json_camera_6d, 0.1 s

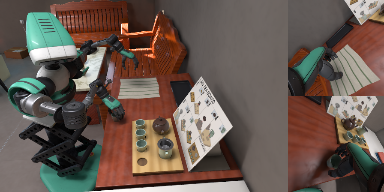R -169 112 1232, 2 83 56, 90 23 -38, 68, tips 15 4 125, 21 89 126, 4 87 125, -12 87 121, -27 89 109. L -98 -197 1409, 4 83 56, -100 -1 9, 55, tips 15 -12 124, 21 -82 125, 4 -82 125, -12 -82 122, -28 -85 110. Base. Camera 803, -4 -84 -55
{"right": {"position": [-0.169, 0.112, 1.232], "rotation": [0.445, -0.509, 0.737, 0.895, 0.232, -0.380], "gripper": 0.068, "thumb": [0.015, 0.004, 0.125], "index": [0.021, 0.089, 0.126], "middle": [0.004, 0.087, 0.125], "ring": [-0.012, 0.087, 0.121], "little": [-0.027, 0.089, 0.109]}, "left": {"position": [-0.098, -0.197, 1.409], "rotation": [-0.078, 0.557, -0.827, -0.996, -0.008, 0.088], "gripper": 0.055, "thumb": [0.015, -0.012, 0.124], "index": [0.021, -0.082, 0.125], "middle": [0.004, -0.082, 0.125], "ring": [-0.012, -0.082, 0.122], "little": [-0.028, -0.085, 0.110]}, "base": [0.000, 0.000, 0.000]}

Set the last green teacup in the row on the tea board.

{"right": {"position": [-0.169, 0.115, 1.234], "rotation": [0.445, -0.509, 0.737, 0.895, 0.231, -0.381], "gripper": 0.063, "thumb": [0.015, 0.007, 0.125], "index": [0.021, 0.086, 0.126], "middle": [0.004, 0.085, 0.125], "ring": [-0.012, 0.086, 0.121], "little": [-0.027, 0.087, 0.110]}, "left": {"position": [-0.098, -0.197, 1.409], "rotation": [-0.078, 0.557, -0.827, -0.996, -0.008, 0.088], "gripper": 0.055, "thumb": [0.015, -0.012, 0.125], "index": [0.021, -0.082, 0.126], "middle": [0.004, -0.082, 0.125], "ring": [-0.012, -0.082, 0.122], "little": [-0.028, -0.085, 0.109]}, "base": [0.000, 0.000, 0.000]}
